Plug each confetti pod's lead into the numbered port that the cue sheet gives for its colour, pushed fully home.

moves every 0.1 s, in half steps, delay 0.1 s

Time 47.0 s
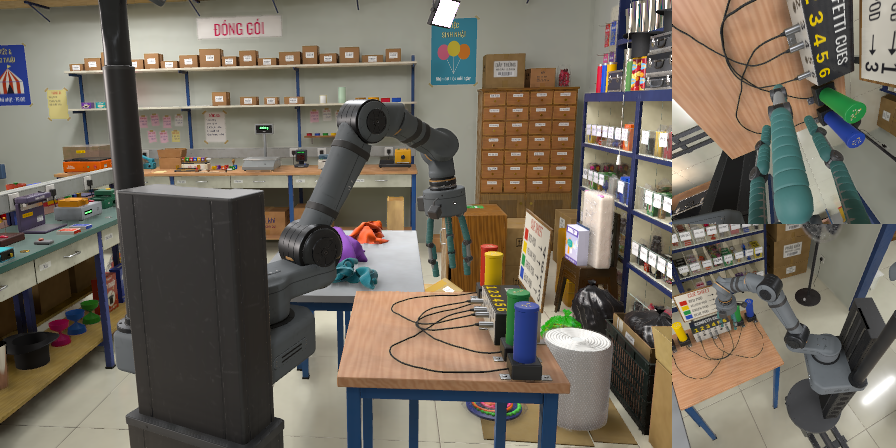C512 R573603594512599498596489527070e517512564

hold
hold
hold
hold
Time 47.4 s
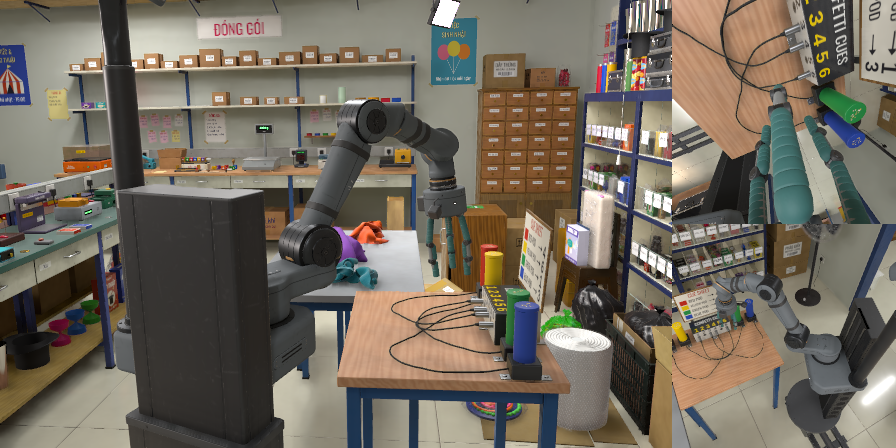C512 R573603594512599498596489527070e517512564

done
